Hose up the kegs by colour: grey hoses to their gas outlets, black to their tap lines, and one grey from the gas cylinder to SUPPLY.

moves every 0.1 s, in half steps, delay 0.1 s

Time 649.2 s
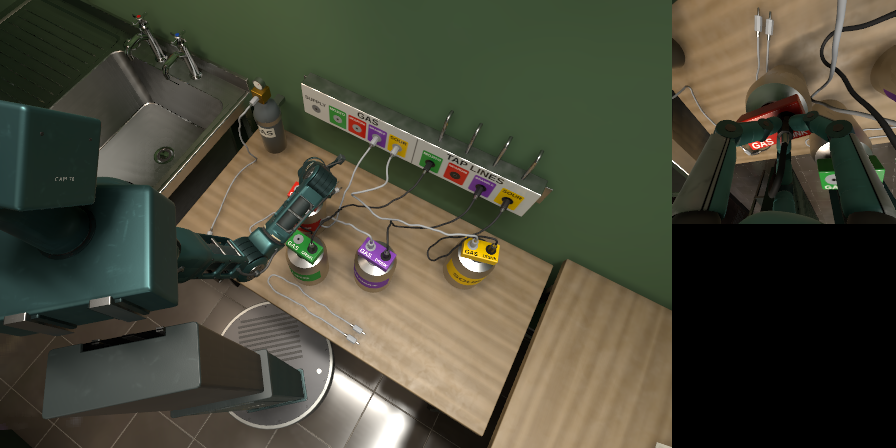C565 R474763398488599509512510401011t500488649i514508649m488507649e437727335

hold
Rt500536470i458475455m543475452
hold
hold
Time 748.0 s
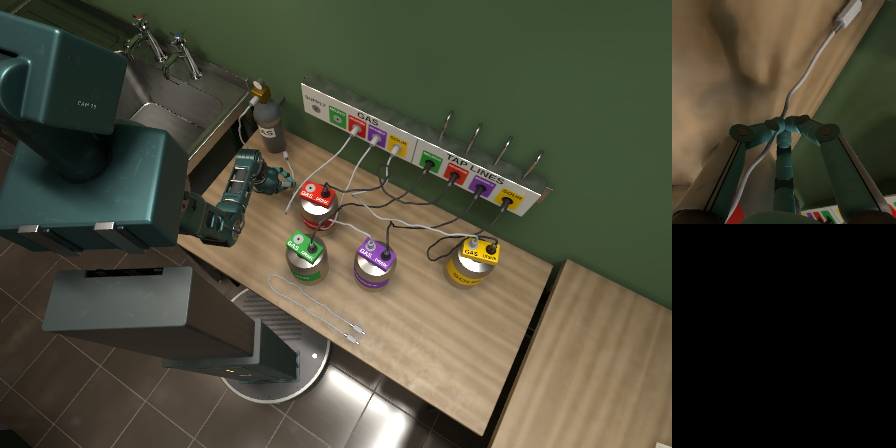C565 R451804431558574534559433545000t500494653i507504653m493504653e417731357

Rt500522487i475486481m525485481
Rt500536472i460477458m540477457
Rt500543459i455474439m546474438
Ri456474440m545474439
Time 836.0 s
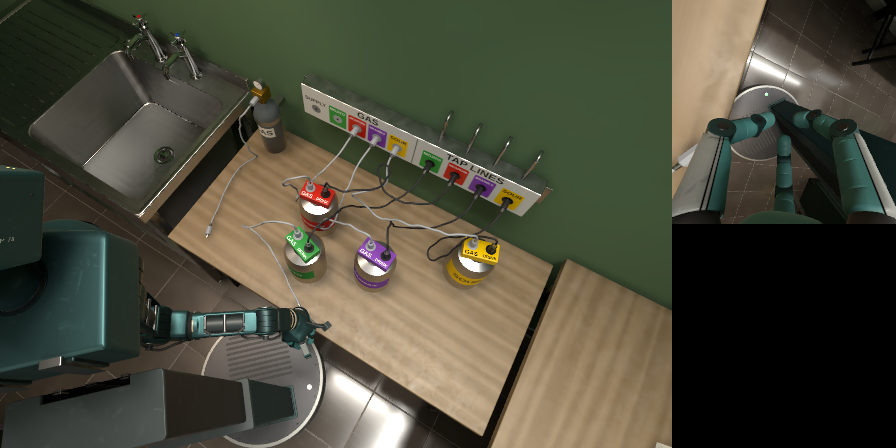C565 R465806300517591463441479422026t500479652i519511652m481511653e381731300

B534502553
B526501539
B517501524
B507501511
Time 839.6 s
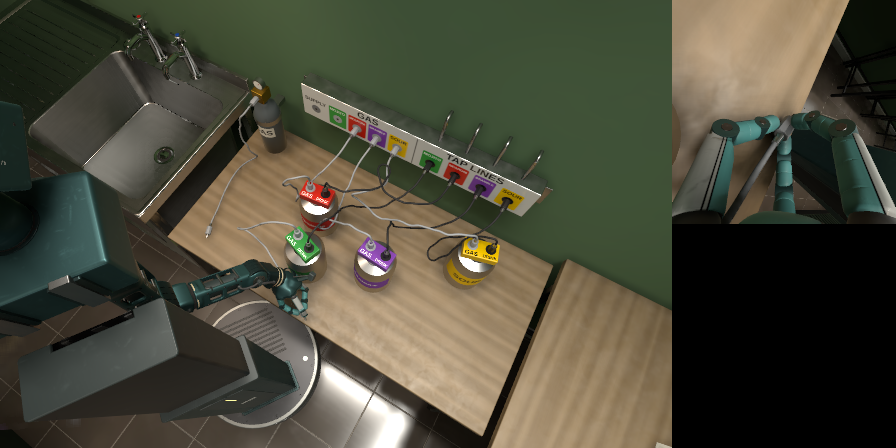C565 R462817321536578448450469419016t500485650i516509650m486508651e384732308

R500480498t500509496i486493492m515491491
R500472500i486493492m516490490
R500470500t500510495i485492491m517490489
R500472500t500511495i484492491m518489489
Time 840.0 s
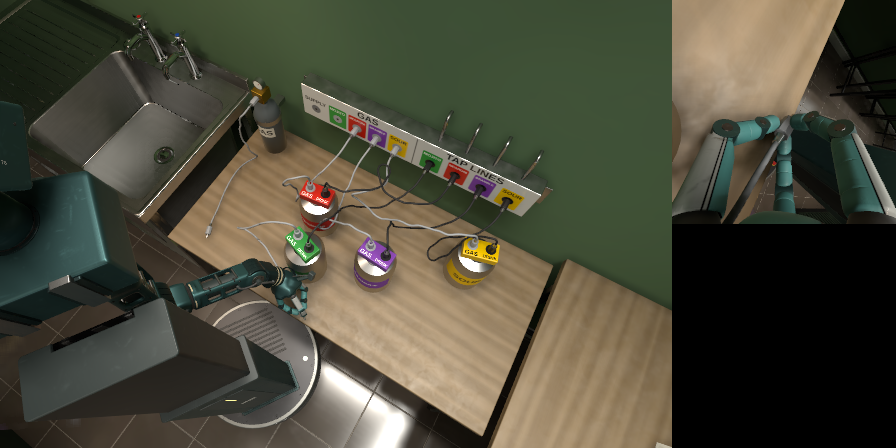C565 R462814321535578448450468419015t500485650i515509650m487508650e382732307

R500482500t500512494i483491490m519489488
Ri482491489m520488487
Rt500513493i481490488m521487486
Ri480490487m522487485
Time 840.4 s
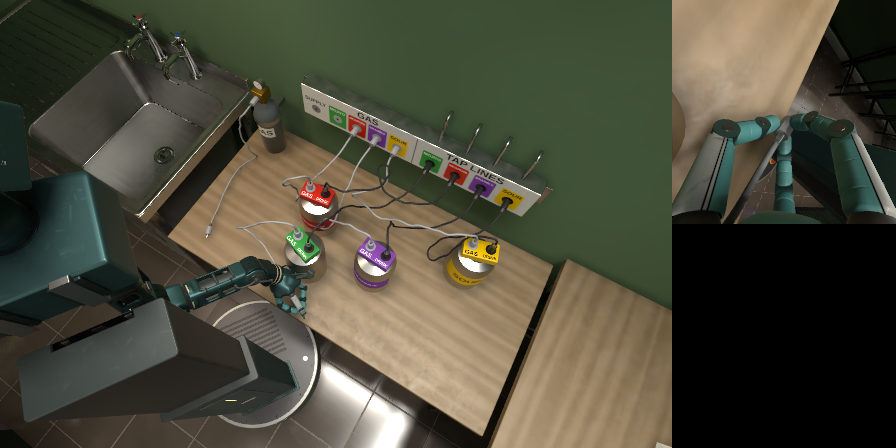C565 R462810321535578448450468419014t500485650i515508650m487508650e381732306

Rt500514492i479489487m522486484
Rt500515491i479489486m523486483
Rt500516491i478489485m524485482
R502500500i477488485m525485482
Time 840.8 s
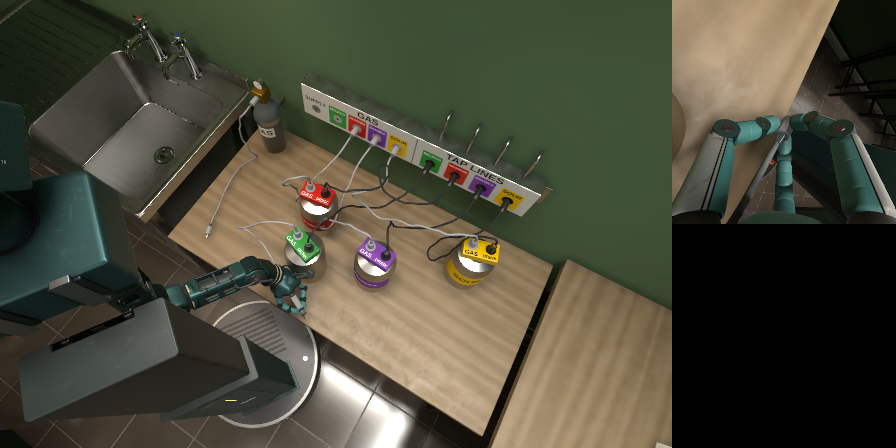C565 R462810321535578448450468419014t500486650i514508650m487508650e381732306

Rt500517491i476488484m526484481
Rt500517490i475487483m526484480
Rt499518489i474487482m527483479
Rt499519489i474487481m528483478
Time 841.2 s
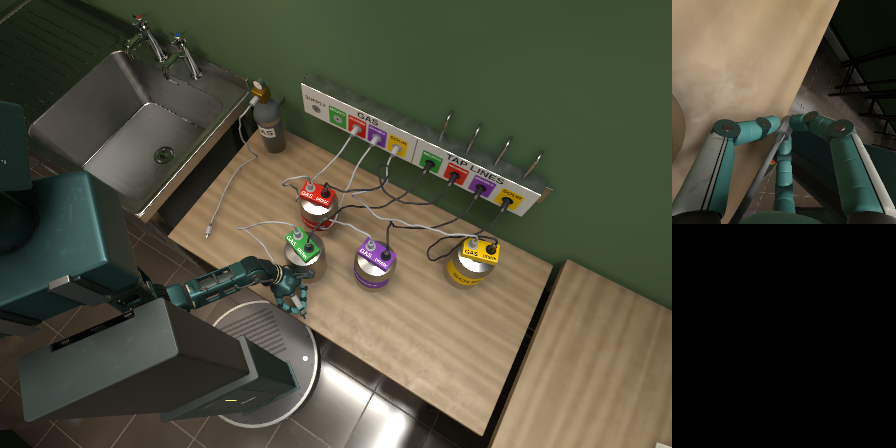C565 R462810321535578448450468419014t500486650i514508650m487508650e381732307

R493492493503502504500i473486481m529482477
R478476484507502513500t499520488i472486480m530482476
R466458485512500520500i471486479m530481475
R458444492517492525500t499521487i471485478m531481474
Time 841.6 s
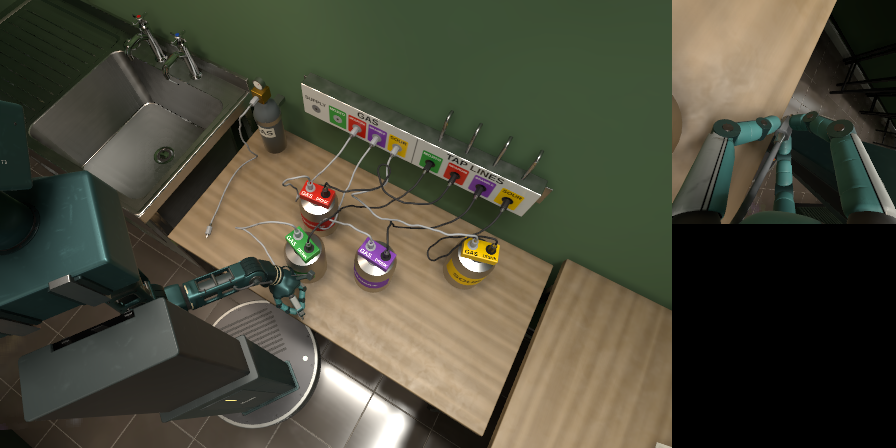C565 R460808319532580449451468419013t500486649i514508650m487507650e379732306

R457438507523484522500t499522486i470485477m532480473
R459438521526478517500t499523486i469484476m532480472
R460442533526472509500t499523485i468484475m533480471
R461446541527470505500t499524485i468484474m533479470
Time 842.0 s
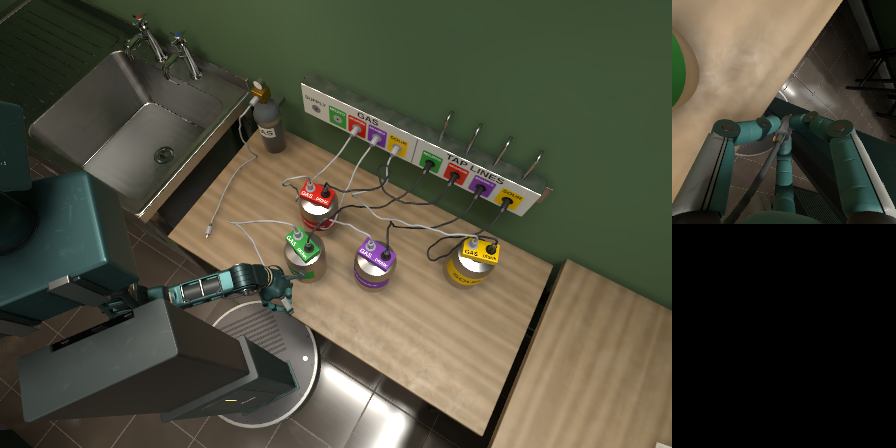C565 R450795322523592468466476409013t500486649i514508650m487507650e367729306

R456450546527470501500t499524484i467483473m534479469
R453450549528470498500t499525484i466483472m535478468
R447452552528470496500t499525483i466483471m535478466
R444452556527470494500t499526482i465482469m536478465
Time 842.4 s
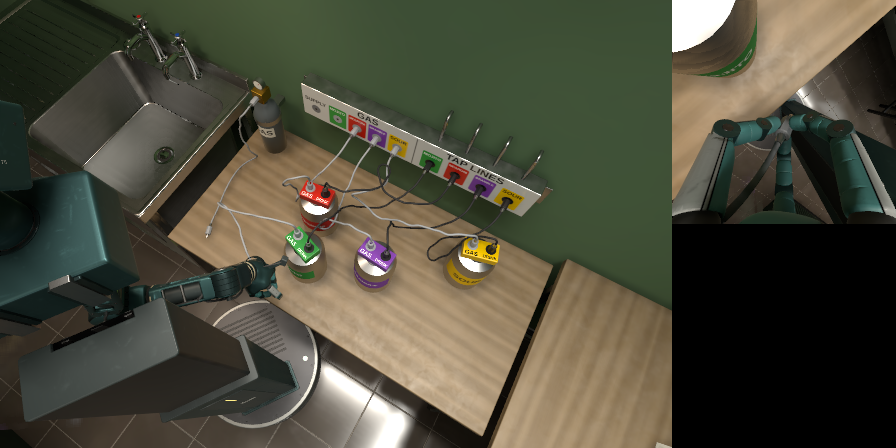C565 R443785330528595488485493401013t500486649i514508650m487507650e359726306

R442454557529472494500t499527482i464482469m536477464
R440452557529472494500t499527481i464482468m537477463
R445450558529472492500t499528481i463481467m538477462
R452446563526468488500t499528480i463481466m538476461
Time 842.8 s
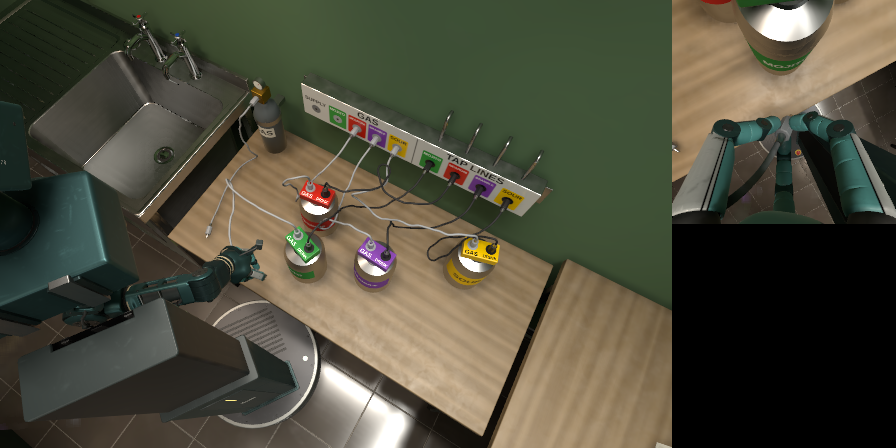C565 R431775343532594514505513401013t500487649i514508650m487507650e349720305

R462444565524460487500t499529480i462481465m539476460
R469442570521452483500t499529479i462480464m539476458
R476444574519446482500t499530478i461480463m540475457
R482448579516444480500t499530478i461480462m540475456
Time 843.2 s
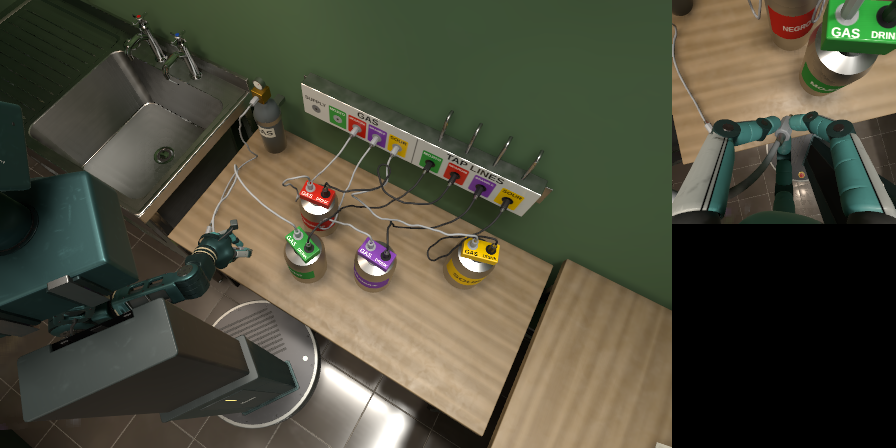C565 R422764356533586538533527410012t500487649i514508650m487507650e346718298

R484454581512442479500t499531477i460480461m541475454
R482456583508440478500t499531477i460479460m541475454
R481458588505440476500t500534474i459476457m542476455
R478460592505444474500t500534473i459476456m542475454
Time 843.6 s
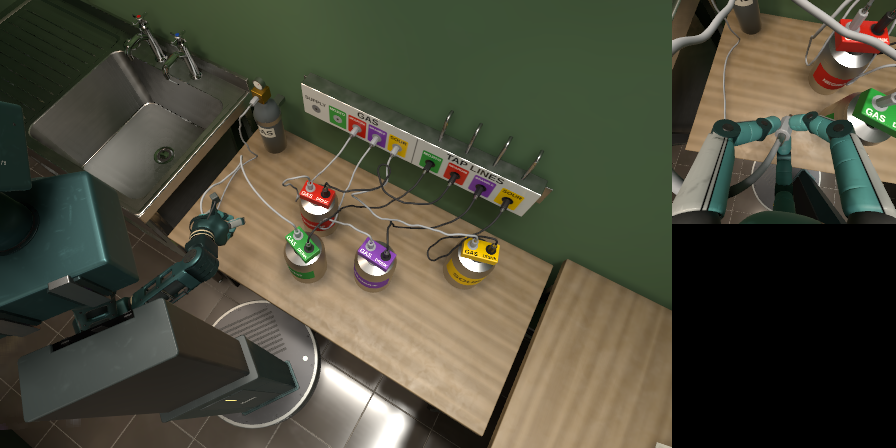C565 R418753373526578557570526434012t500487649i513508649m487507650e362724292

R481460594507448472500t500535472i458476454m543475452
R487460597508452472500
R499462596508458470500
R512466596508468470500
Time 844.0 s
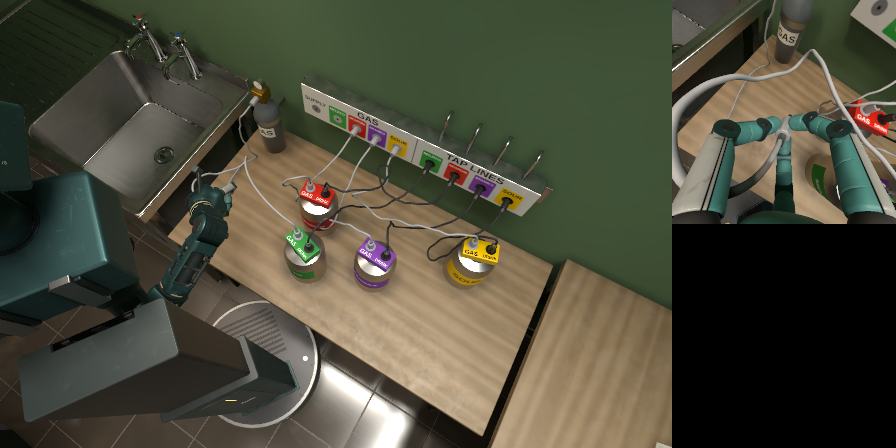C565 R414745393517571569593511466012t500487649i513508649m487507650e382731300

R530468588508476470500
R549472580507486472500
R566474570507492472500
R576480562505498474500
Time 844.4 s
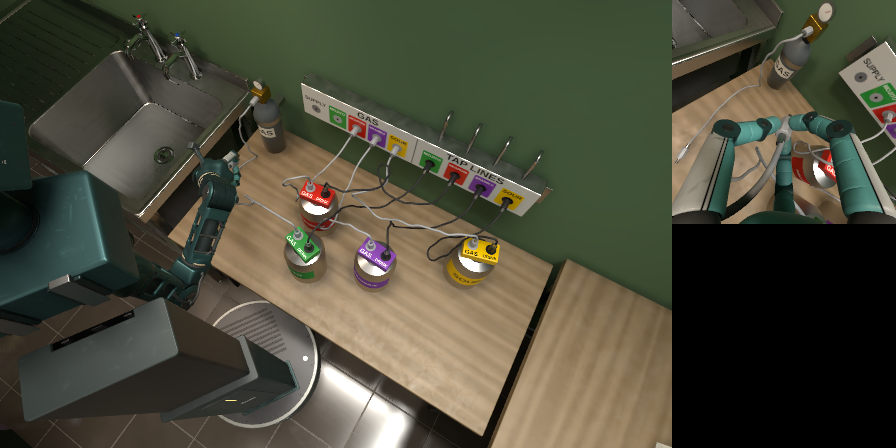C565 R419738412518564575598492483012t500487649i513508649m487507650e395733317

R583484554505500474500
R586486552505502474500t500533475i460477458m542476456
R583488548503502475500
R578492541503502477500t500534473i459476455m543475452
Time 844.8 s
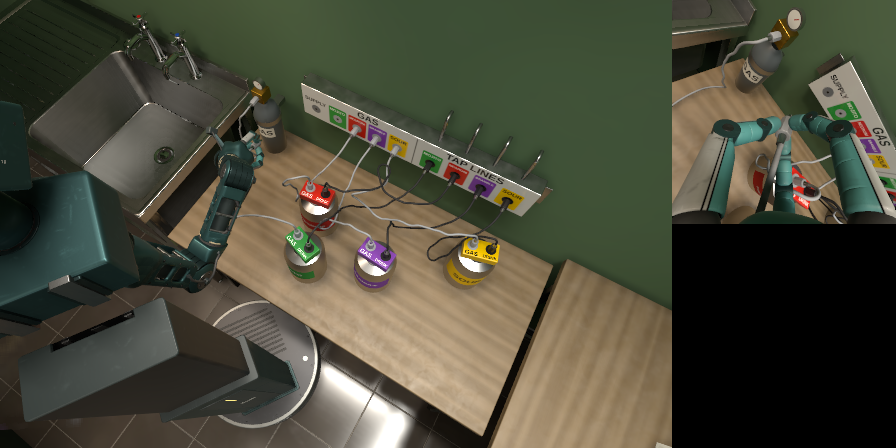C565 R438734425530555578595472484012t500487649i513508649m487507650e406730332

R571498536501502477500
R568504533502502479500
R567506529502500479500
R567512527499500478500
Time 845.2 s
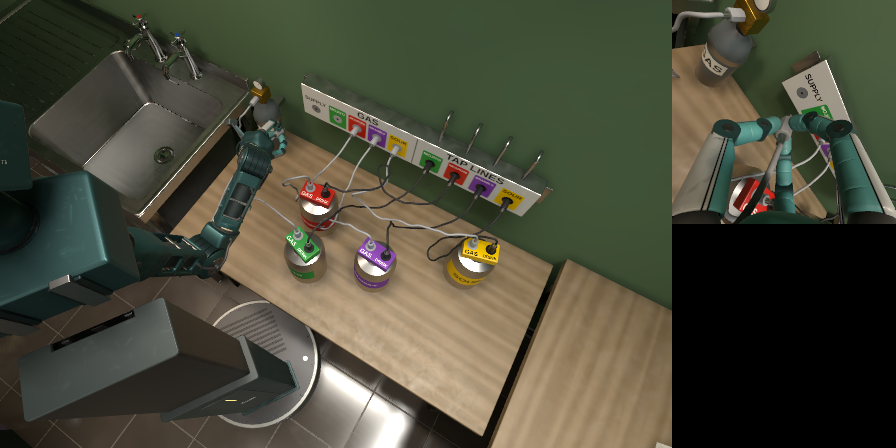C565 R452734432538550578590460483012t500487649i513508649m487507650e411728337

R564518526499498476500t500533475i460477458m542476456
R564526522499498476500
R563532518497498476500t500534473i459476455m543475452
R562538514495498475500
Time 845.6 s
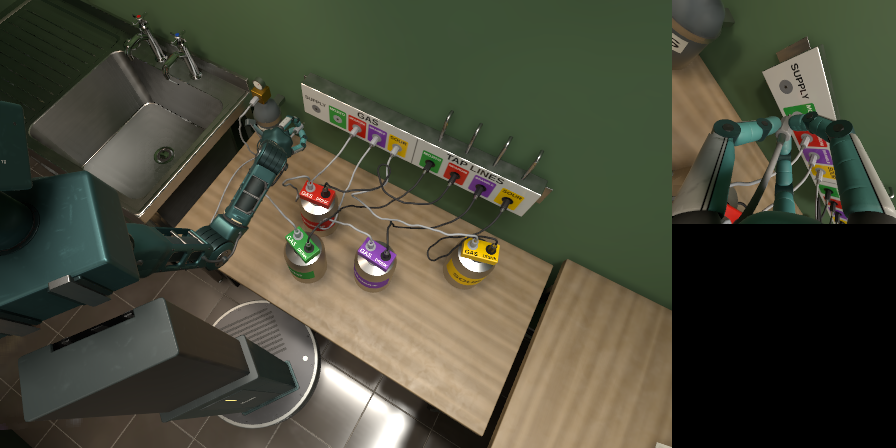C565 R465737438544543579582445484012t500487649i513508649m487507650e415725341

R560540512494496473500
R555538511495494475500
R547532511494494479500
R539526510494496483500
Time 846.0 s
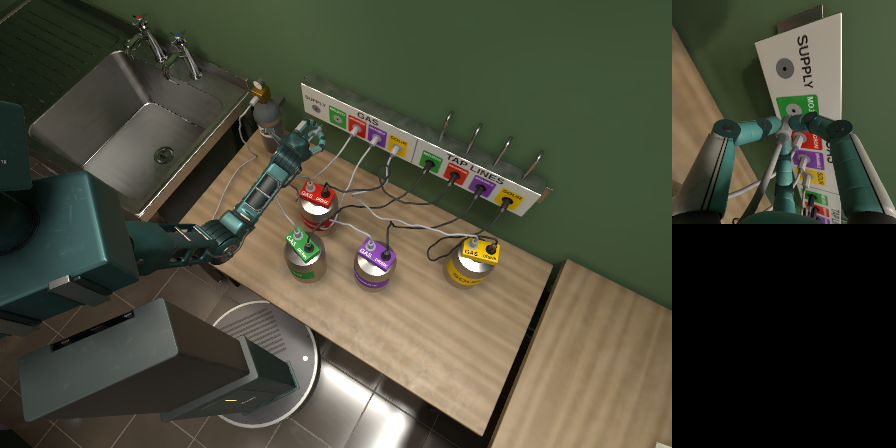C565 R478745441549537579571431488012t500487649i513508649m487507650e420723344

R528518508496498489500
R518510507498500492500t500531477i462478462m540477460
R507504505t500526482i466480470m536479468
Rt500524484i468482473m534480471
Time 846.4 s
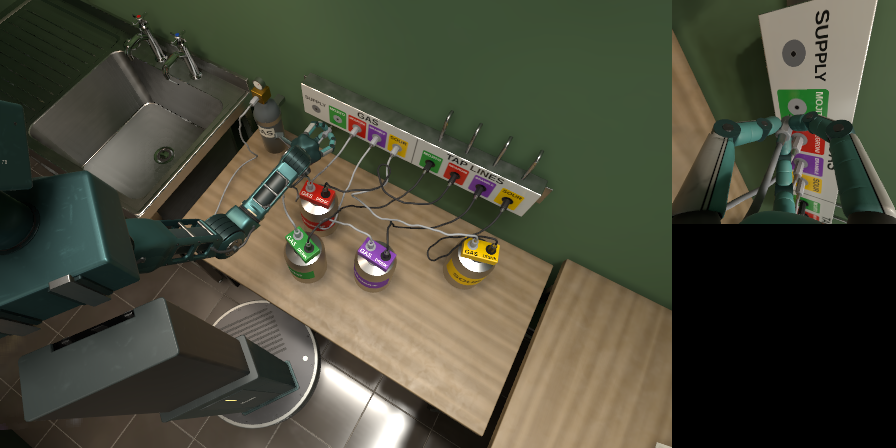C565 R484749443551534579564424492012t500487649i513508649m487507650e423721347

R500500500
hold
hold
hold
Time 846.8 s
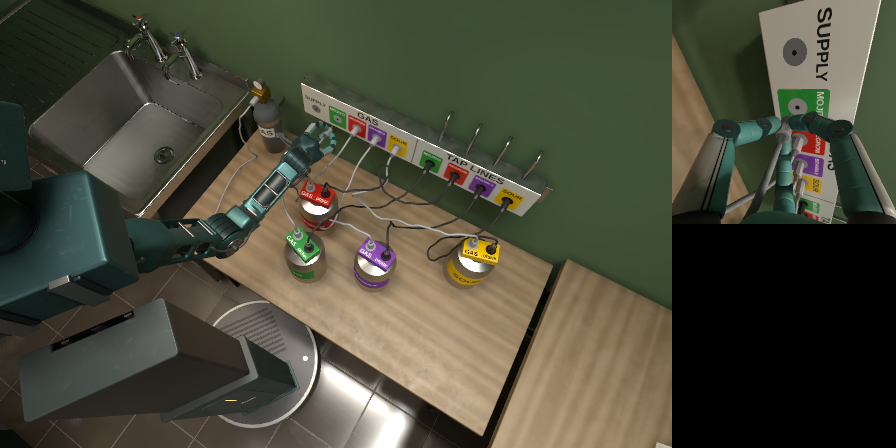C565 R485749443551534579564424491012t500487649i513508649m487507650e423720347

hold
hold
hold
hold
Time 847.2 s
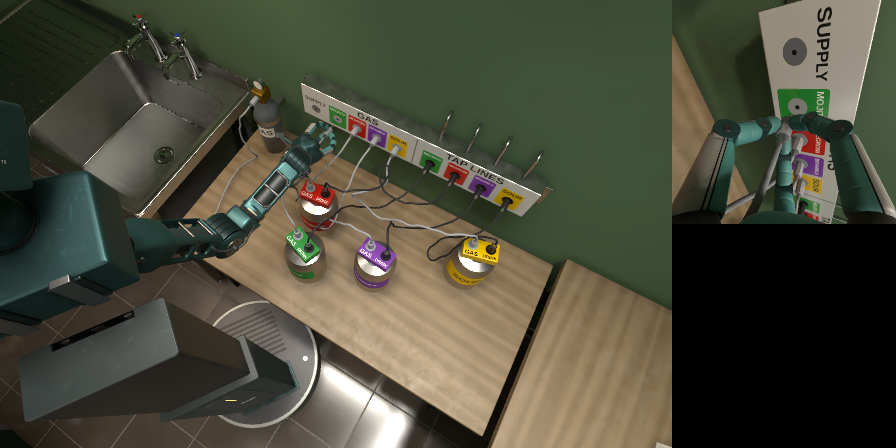C565 R485749443551534579564424491012t500487649i513508649m487507650e423720347

R500500502
R507502515507498494500
R514502528512498489500
R514502528511500492500
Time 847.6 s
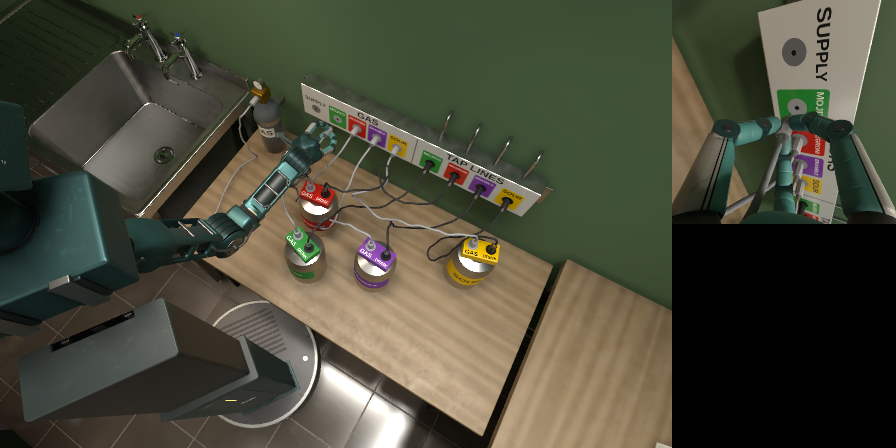C565 R486749445551530580562422490012t500487649i513508649m487507650e423720348

R510500518
R506500511
R506498509
R504500509
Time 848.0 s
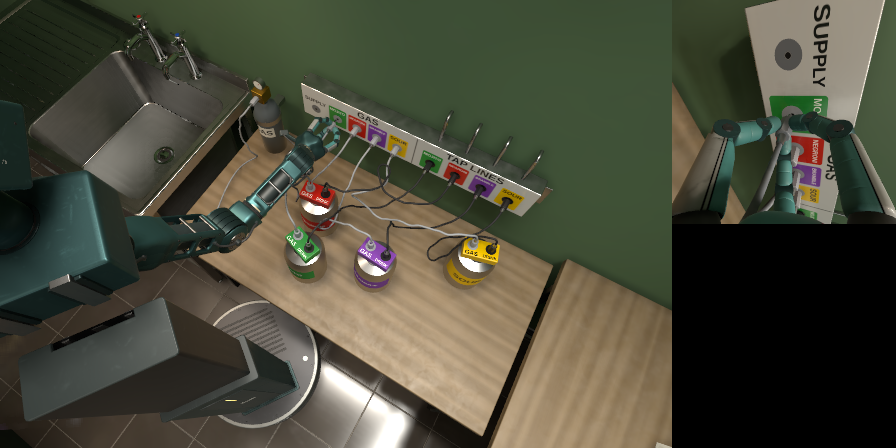C565 R488749449552526581560421487012t500487649i513508649m487507650e425718350

R504500509
R504500511t500527482i466480470m536479467
R507500513t500530478i463478464m539477461
R505500513t500533475i460477458m542476455
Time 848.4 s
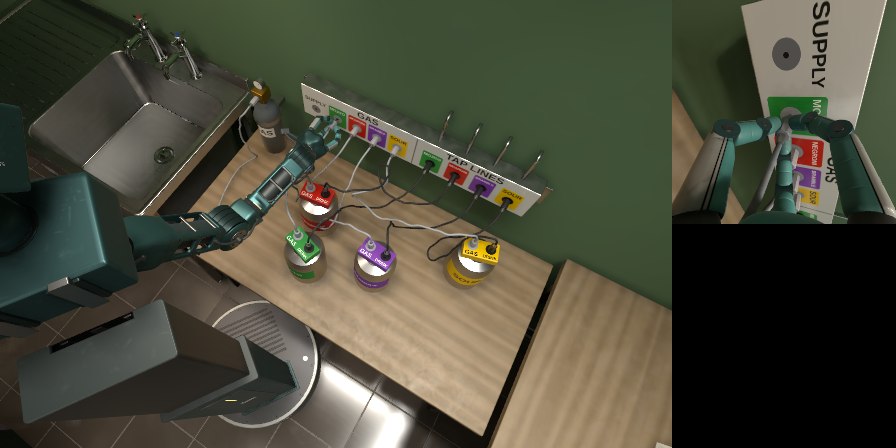C565 R489749450552526581560421487012t500487649i513508649m487507650e426717351

Rt500535473i459476455m543475452
hold
hold
Rt500531477i462478462m540477459
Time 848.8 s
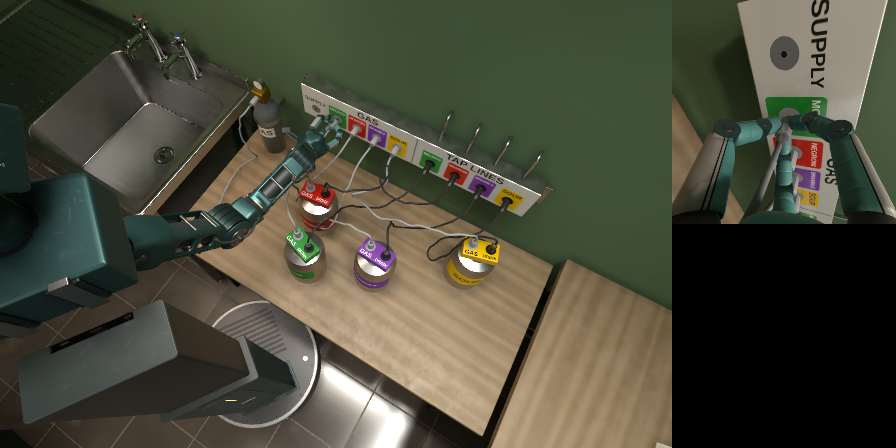C565 R489749450553526581560421486012t500487649i513508649m487507650e426716352

R499502506500500500500t500526482i466480470m536479468
R499502504504502497500t500521487i472483478m531482476
R496502503507504493500t500516492i478487485m525485483
R494500501510504490500t500511495i484491491m518489489
R494498501511504492500t500505498i492495496m511493494
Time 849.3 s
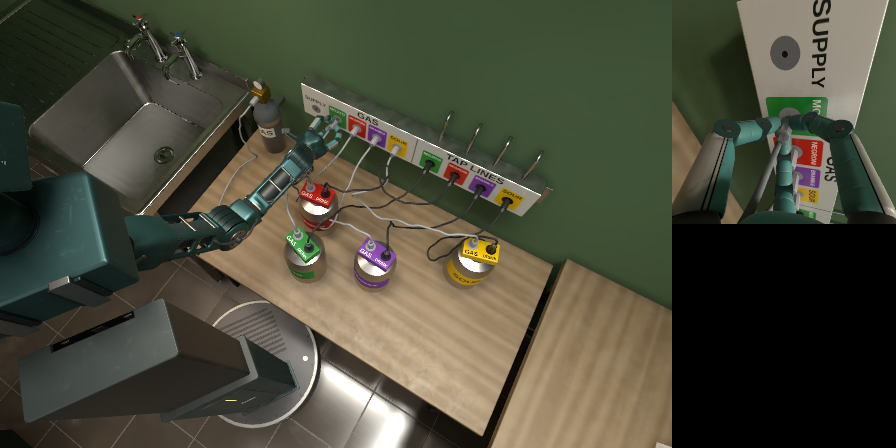C565 R489749450555522580557420483013t500486649i513508650m487508650e425718351

Rt500504499i493496497m509494496
R498496500t500504499i495497497m508495497
R500496500500500498500t500503499i496497498m507496497
Ri497498498m506496497
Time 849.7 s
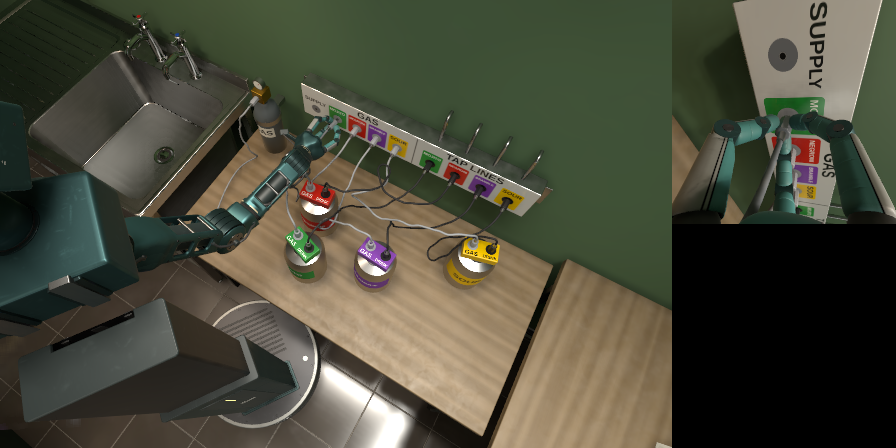C565 R488749450557518580555419479015t500485651i514508650m486508651e423719349

Rm505496497
Rt500507497i493495496m510493495
Rt500520488i476486483m526484481
R500500502t500533475i462478464m539477461
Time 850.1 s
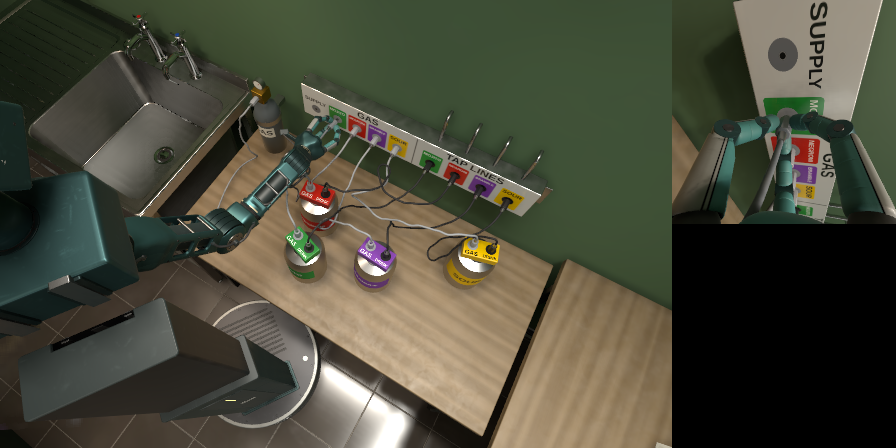C565 R488749450557518580555419479014t500485651i514508650m487508651e423719349

Rt500535471i460477458m542475455
Rt500530478i465479468m537478464
Rt500526483i470482474m534480471
Ri470482474m534480471
Ri470481474m534480471
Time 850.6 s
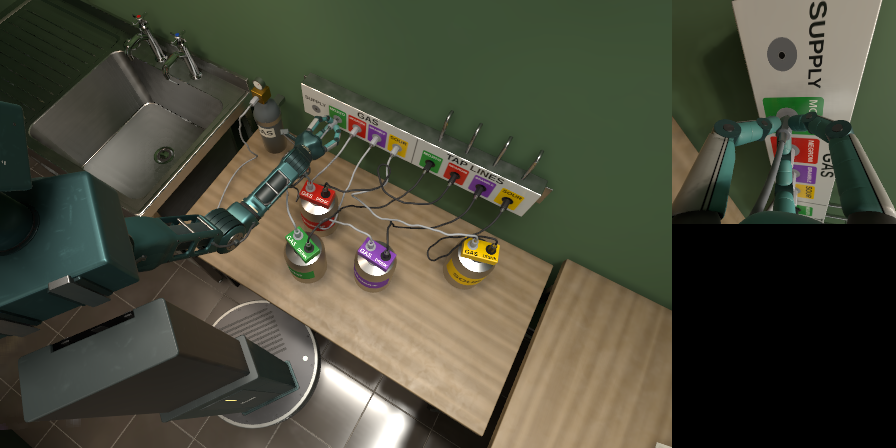C565 R488749450557518580554419479012t500487649i513507649m487507650e423719350

hold
R500502502
R504502507
R509500514t500528480i468480471m535478467
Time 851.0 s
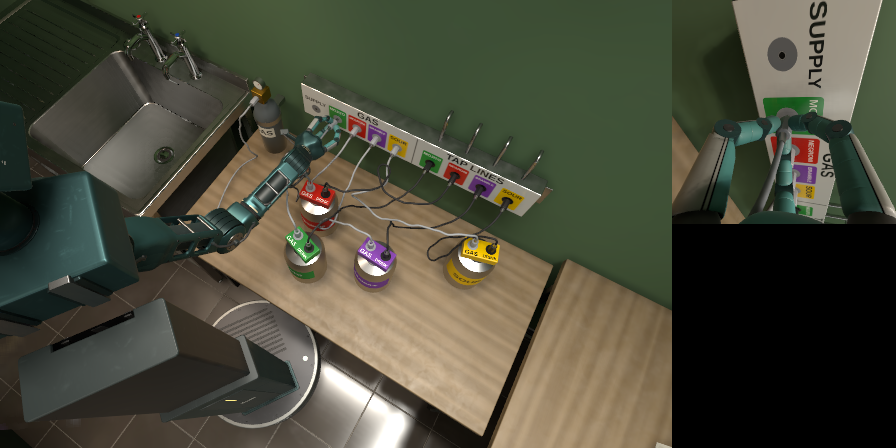C565 R488749450557518580554419479012t500487650i513507649m487507650e423719350

R513500522t500531476i464478465m539476461
R516500527t500534472i461477459m542475454
R516502529t500536470i460476456m543474451
R519500531t500535472m543475452
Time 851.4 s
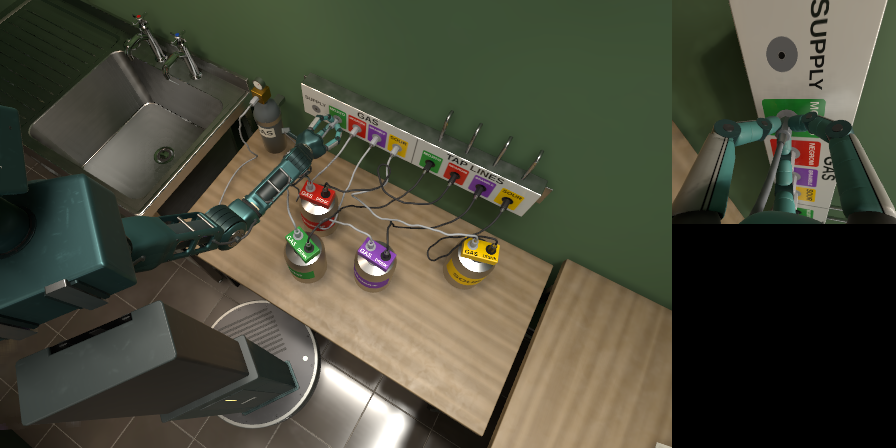C565 R489749451557518580555419479011t500487649i512507649m487507650e425717352

R519502533
R519502535
hold
hold
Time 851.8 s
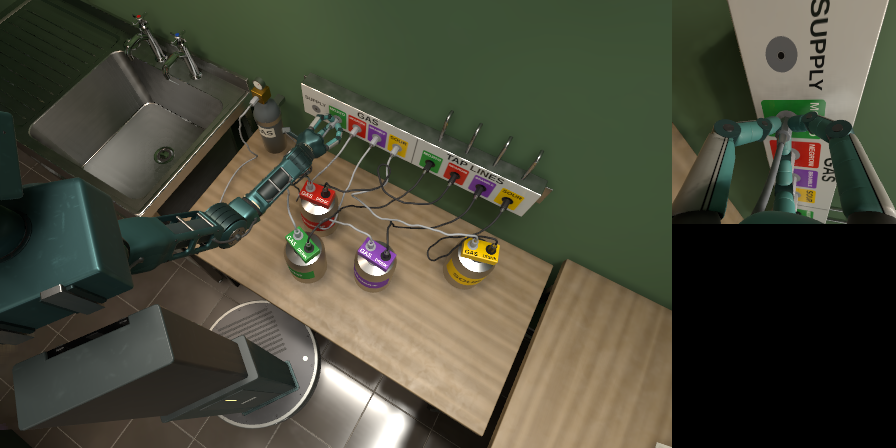C565 R490749452557518580555419479011t500487649i512507648m487507649e426716353

R519502533
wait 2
R513500524
R509500514
R504500509
R501500504
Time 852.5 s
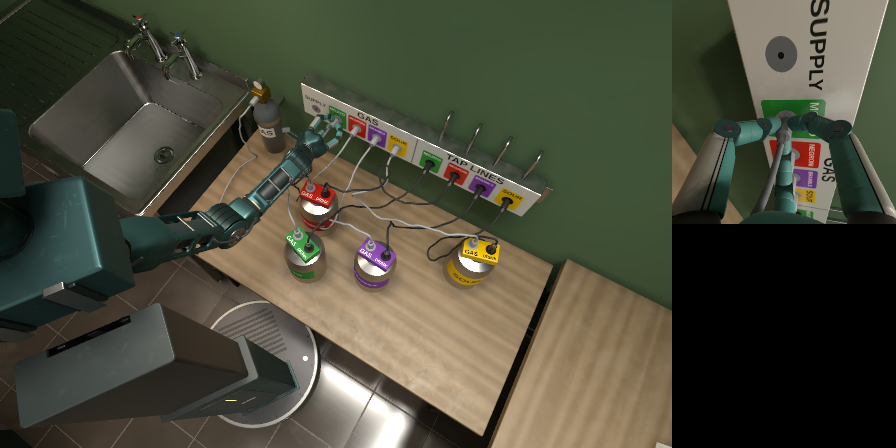C565 R490749452557518580555419479011t500487649i512507648m487507650e425717352

R499500504
R501500504
hold
R501500504
R501500506
R507500513
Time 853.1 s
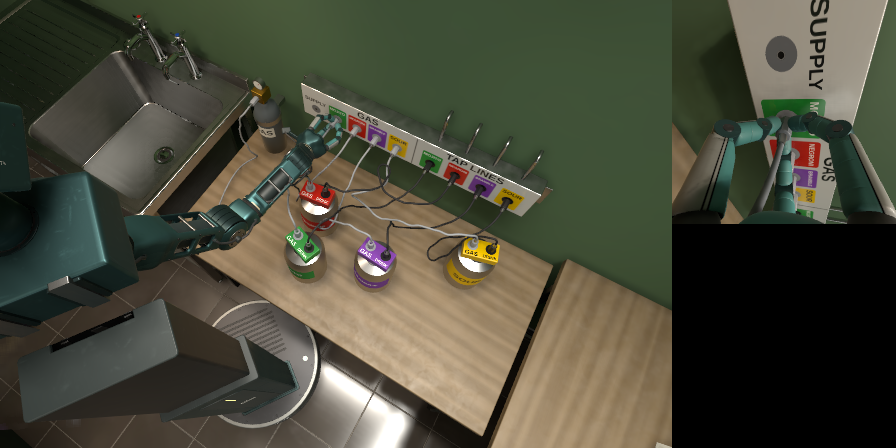C565 R490749452557518580555419479011t500487649i512507649m487507650e424717351

R510500520
R516500529
R520500537
R523502542
